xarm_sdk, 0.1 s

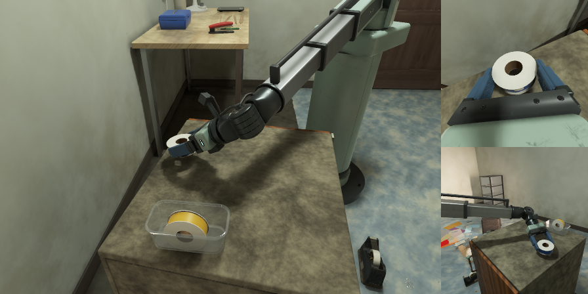R 65 -968 57, -79 -31 -53, -36 93 0, 83. Camera 640 -1311 484, -64 53 -55, 64 76 -2
arm.set_servo_cartesian([65.0, -967.8, 57.5, -179.5, -58.3, -159.3])
arm.set_gripper_position(747)

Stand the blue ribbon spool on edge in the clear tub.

arm.set_servo_cartesian([78.4, -978.0, 83.6, -179.8, -50.5, -165.4])
arm.set_gripper_position(624)
